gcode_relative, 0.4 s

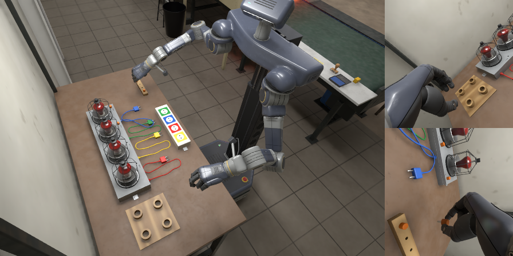R 472 -489 128, 23 -53 -82, 92 40 0, 2, tips 15 34 124, 16 59 125, 7 45 63, -10 43 56, -22 42 51. L 517 350 278, 32 -10 -94, -90 27 -34, 25, tips 15 -27 125, 24 -66 125, 6 -67 125, -10 -40 66, -21 -39 59. Base. Camera 778 667 1117, -34 -52 -78, -87 48 6

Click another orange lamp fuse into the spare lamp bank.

T1 G91 G1 X39.4 Y72.3 Z34.7 A-0.2 B-0.3 C15.9 S0.0
T2 G91 G1 X0.0 Y0.0 Z0.0 A0.0 B0.0 C0.0 S25.2
